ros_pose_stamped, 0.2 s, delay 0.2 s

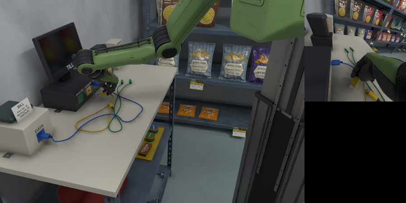R 352 -537 38, 12 -29 -95, -94 -35 -1, 0, tips 1 65 112, 22 48 122, 7 56 125, -10 44 55. Base. Camera 496 444 539, -30 -82 -49, -94 34 0
pose: {position: {x: 0.3519, y: -0.5369, z: 0.0382}, orientation: {x: 0.811, y: -0.563, z: 0.134, w: 0.085}}
gripper: {position: 0.0000}
thumb: {thumb_x: 0.0008, thumb_y: 0.0655, thumb_z: 0.1125}
index: {index_x: 0.0223, index_y: 0.0482, index_z: 0.1219}
middle: {middle_x: 0.0071, middle_y: 0.0559, middle_z: 0.1250}
ring: {ring_x: -0.0102, ring_y: 0.0438, ring_z: 0.0550}
base: {forward: 0.0000, left: 0.0000, turn_left: 0.000}

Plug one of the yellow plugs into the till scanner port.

pose: {position: {x: 0.3462, y: -0.5326, z: 0.0314}, orientation: {x: 0.729, y: -0.663, z: 0.124, w: 0.118}}
thumb: {thumb_x: 0.0165, thumb_y: 0.0637, thumb_z: 0.1159}
index: {index_x: 0.0217, index_y: 0.0479, index_z: 0.1214}
middle: {middle_x: 0.0054, middle_y: 0.0477, middle_z: 0.1200}
